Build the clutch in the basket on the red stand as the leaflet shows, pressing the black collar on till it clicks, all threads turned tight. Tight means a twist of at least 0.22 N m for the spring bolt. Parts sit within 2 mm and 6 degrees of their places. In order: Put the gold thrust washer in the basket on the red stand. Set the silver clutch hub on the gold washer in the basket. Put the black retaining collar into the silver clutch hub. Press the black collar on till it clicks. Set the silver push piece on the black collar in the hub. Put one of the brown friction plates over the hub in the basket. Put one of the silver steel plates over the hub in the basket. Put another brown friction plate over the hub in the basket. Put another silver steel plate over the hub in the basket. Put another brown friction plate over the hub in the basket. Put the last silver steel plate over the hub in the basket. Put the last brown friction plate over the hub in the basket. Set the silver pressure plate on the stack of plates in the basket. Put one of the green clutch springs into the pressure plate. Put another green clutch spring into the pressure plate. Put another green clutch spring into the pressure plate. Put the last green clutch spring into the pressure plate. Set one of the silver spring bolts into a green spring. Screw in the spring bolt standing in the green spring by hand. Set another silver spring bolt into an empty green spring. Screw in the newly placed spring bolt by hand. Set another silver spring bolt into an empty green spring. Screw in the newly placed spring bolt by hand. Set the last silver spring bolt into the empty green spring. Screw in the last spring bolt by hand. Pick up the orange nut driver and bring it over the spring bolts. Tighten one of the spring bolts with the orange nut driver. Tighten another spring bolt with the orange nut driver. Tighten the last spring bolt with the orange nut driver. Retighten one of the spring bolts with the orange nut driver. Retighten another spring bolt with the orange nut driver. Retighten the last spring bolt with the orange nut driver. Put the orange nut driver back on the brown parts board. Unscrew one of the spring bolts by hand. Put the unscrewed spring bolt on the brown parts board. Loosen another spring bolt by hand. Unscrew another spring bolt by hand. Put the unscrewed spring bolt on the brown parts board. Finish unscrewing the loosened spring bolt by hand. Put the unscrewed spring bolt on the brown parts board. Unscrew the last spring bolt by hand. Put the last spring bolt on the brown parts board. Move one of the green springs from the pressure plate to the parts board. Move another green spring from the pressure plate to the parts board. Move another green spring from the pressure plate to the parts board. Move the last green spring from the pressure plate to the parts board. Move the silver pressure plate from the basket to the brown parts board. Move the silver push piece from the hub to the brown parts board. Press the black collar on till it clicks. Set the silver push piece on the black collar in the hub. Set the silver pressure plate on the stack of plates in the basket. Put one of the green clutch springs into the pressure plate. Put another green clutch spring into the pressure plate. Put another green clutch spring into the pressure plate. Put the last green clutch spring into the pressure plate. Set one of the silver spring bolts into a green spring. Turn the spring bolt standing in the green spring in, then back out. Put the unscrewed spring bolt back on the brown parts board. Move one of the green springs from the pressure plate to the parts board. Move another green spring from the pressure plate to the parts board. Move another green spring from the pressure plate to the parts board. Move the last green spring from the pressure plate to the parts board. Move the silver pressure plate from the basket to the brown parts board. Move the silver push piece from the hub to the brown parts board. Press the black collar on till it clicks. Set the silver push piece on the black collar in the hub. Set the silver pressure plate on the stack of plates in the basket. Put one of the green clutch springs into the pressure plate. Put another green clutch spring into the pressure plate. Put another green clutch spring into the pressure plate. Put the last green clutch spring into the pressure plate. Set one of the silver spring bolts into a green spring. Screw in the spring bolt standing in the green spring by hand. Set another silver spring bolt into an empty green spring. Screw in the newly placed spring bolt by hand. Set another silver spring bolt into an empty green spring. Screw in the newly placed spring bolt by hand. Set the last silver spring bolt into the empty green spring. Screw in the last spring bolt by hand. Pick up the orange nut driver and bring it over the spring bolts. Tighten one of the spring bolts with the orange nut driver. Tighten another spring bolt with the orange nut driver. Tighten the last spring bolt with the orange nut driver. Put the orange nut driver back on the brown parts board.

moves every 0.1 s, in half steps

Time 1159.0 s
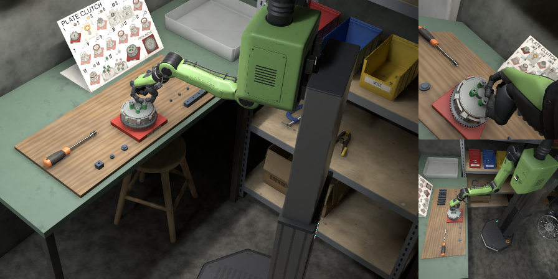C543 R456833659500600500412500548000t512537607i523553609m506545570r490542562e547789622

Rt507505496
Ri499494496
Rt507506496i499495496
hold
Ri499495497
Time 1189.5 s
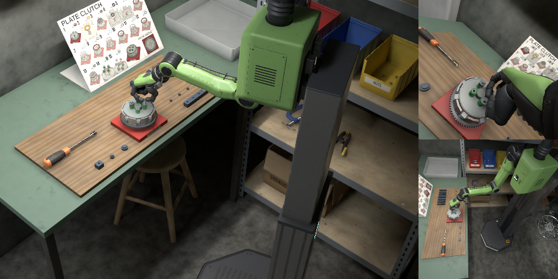C543 R456832659500600500412500548000t512537606i522553609m506545569r490541562e547789622

hold
hold
Ri498494496
hold
hold
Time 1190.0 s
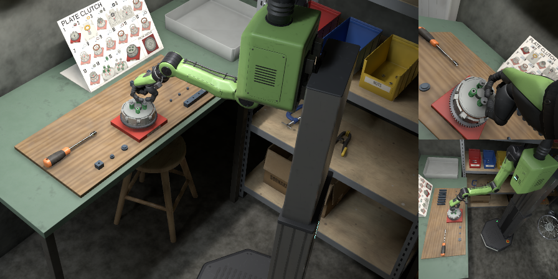C543 R456832659500600500412500548000t512537606i524553609m506545569r490541562e547789622

Rt503506497i497493495
Rt501503498i499497497
Rt498499500i501501499
Rt497496501i502504500
Rt499496500i501504500
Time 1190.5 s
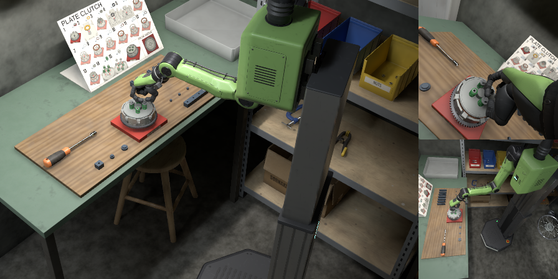C543 R456833659500600500412500548000t511537606i526554608m506545569r490541562e547789622

Rt502496500i498505500
Rt506497500i495504500
Rt507498500i494503500
Rt499500500i501500500
Rt500500501i500501500m500499503r500499503
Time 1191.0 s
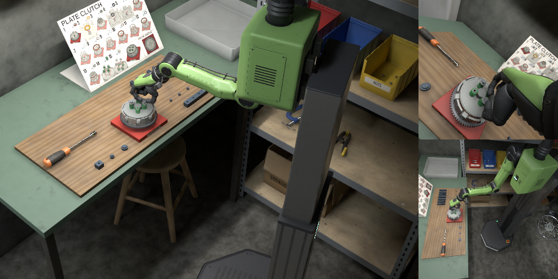C543 R456832659500600500412500548005t516532606i521559608m506545569r490541562e547789622

Rt502500500i497503500m500499504r500499504
Rt503500500i495502500m500499504r500499504
hold
hold
hold
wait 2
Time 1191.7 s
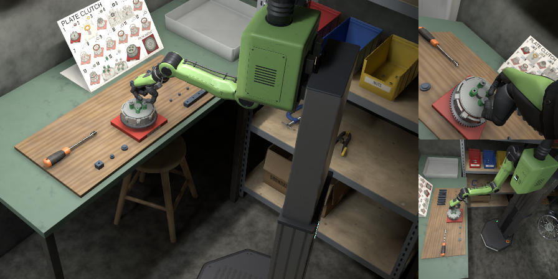C543 R457832659500600500412500548004t517533606i518561608m506544574r490540566e547789622

R500488500t501498500i500502500
R504476504500502500500t501500500i499500500
R523476521500512500500i500499500
R548488541498522498500t500501500i500499500
R565506556498528498500
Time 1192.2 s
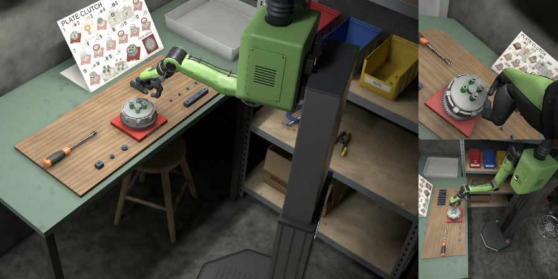C543 R463829664500600499418501557005t518533606i518561608m506544574r490540566e551789625

R574518566500532500500
R578526568500532500500
R578526568500534498500
R580524568500534498500
R580522570500534498500
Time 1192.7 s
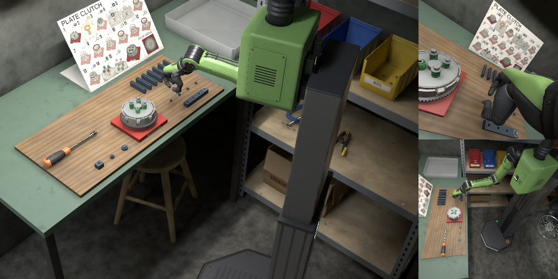C543 R483835681500600498438501578005t518533606i518561608m506544574r490540566e566787636

R582522568500534500500
R582522566500534500500
R584522565502534500500
R582520564502534498500
R577518560502532498500
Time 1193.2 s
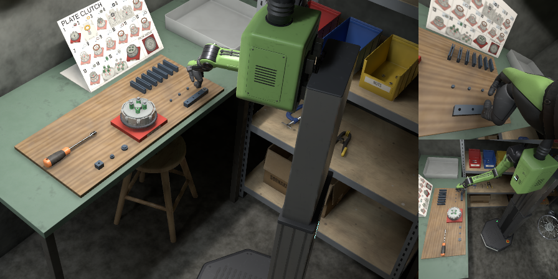C543 R504841698500600499464501593005t518533606i518561608m506544574r490540566e580781646

R569516552502528500500
R552512539502520500500
R536506526502514500500
R519500513
hold
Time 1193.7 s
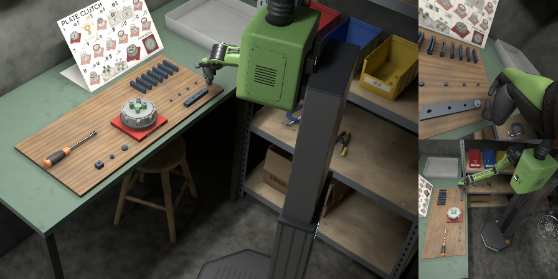C543 R514843705500600500478500597005t518533606i518561608m506544574r490540566e585777651

hold
hold
R498500500
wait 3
R496510500500496500500
R494524500500490500500
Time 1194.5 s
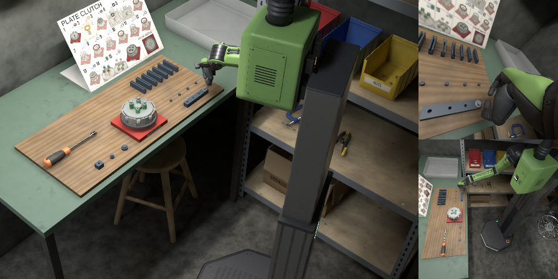C543 R513844705500600500476500597005t518533606i518561608m506544574r490540566e585777651

R490536499500486500500
R490542499500484500500
R492538498500486500500
R498526500500490500500
R500512500
